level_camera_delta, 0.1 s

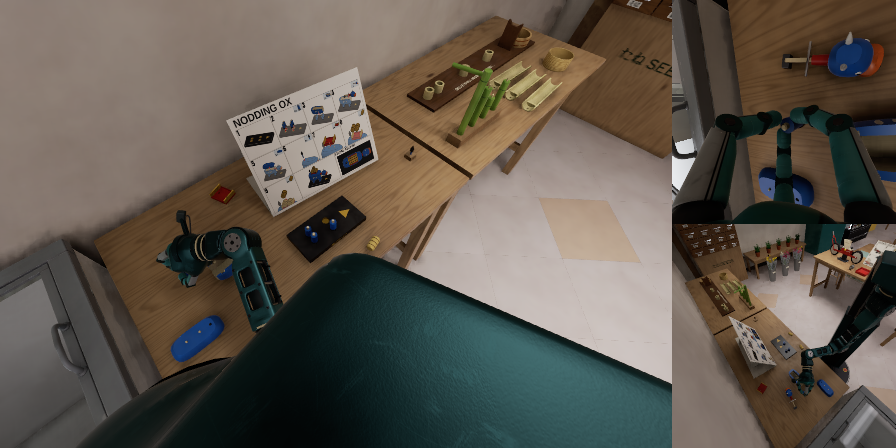R -390 673 287, -59 80 2, 80 60 -1, 15, tips 0 -12 149, 15 9 152, -15 9 151. Base. Head -64 58. Camera 747, 0 85 53, 100 0 0

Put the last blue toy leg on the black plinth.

R534469510505512497485t500501500i492496496m508496496 B500500500
